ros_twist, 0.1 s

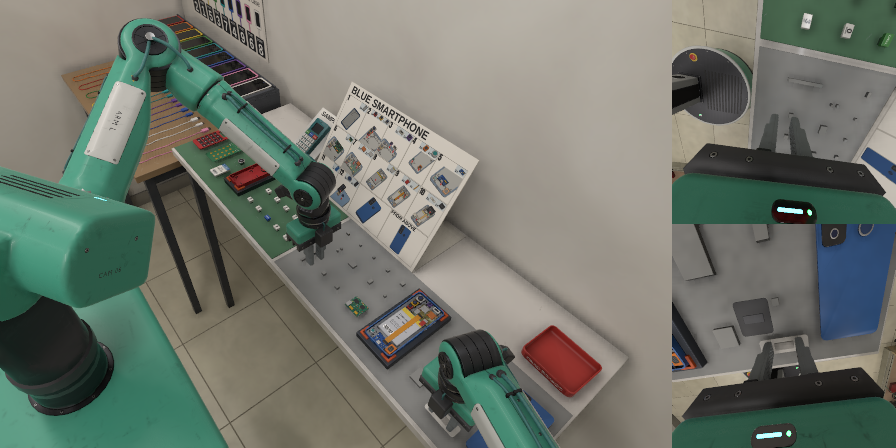R 492 -193 20, -1 0 -100, 1 -100 0, 32. L 503 219 65, -1 0 -100, 100 2 -1, 17. Base. Camera 138 -329 839, 43 55 -71, 80 -61 1

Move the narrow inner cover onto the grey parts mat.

right_twist: {linear: {x: 0.002, y: -0.003, z: 0.021}, angular: {x: 0.00, y: 0.00, z: 0.00}}
right_gripper: {position: 0.032}
left_twist: {linear: {x: 0.000, y: 0.000, z: 0.000}, angular: {x: 0.00, y: 0.00, z: 0.00}}
left_gripper: {position: 0.017}
cmd_vel: {linear: {x: 0.000, y: 0.000}, angular: {z: 0.00}}
